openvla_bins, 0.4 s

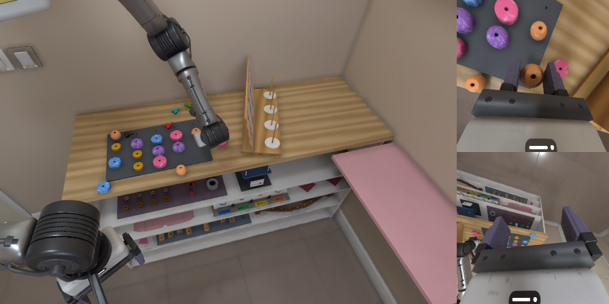R -213 223 469, -1 65 76, -73 52 -45, 94. L -99 -58 1016, -32 0 95, 87 -39 30, 42. Base. Camera 1679, 1 -65 -76

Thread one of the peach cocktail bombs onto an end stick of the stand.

128 128 128 128 128 128 255 146 45 145 125 116 115 105 128 128 128
